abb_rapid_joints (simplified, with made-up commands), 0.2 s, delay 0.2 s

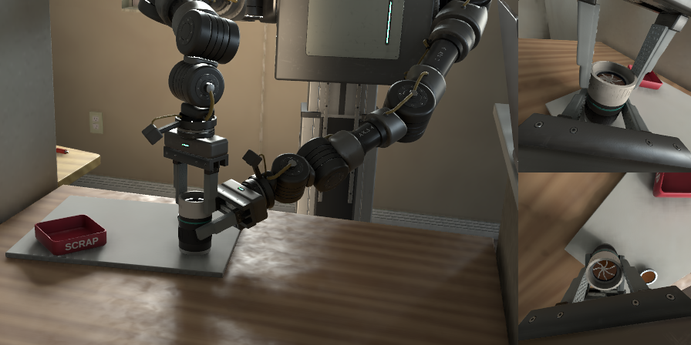R joints 96 22 -113 58 -75 16 164, 652 -295 901, 0 0 -100, -61 -79 0, 58. L joints 56 -20 -85 35 3 -4 -121, 653 -296 856, 57 -78 -27, -81 -59 0, 57. Torso joints 719. Camera 1858 -143 1351, -95 -3 -31, -5 100 4
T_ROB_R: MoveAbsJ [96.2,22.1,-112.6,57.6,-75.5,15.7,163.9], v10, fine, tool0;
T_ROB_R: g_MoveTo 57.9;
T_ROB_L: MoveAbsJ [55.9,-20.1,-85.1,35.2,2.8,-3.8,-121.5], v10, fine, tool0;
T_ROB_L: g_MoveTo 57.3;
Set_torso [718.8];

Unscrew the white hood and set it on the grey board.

T_ROB_R: MoveAbsJ [99.1,21.4,-119.9,60.2,-70.5,20.4,132.9], v150, fine, tool0;
T_ROB_R: g_MoveTo 52.0;
T_ROB_L: MoveAbsJ [56.0,-19.8,-85.1,35.8,2.7,-4.2,-121.5], v20, fine, tool0;
T_ROB_L: g_MoveTo 48.0;
Set_torso [717.6];
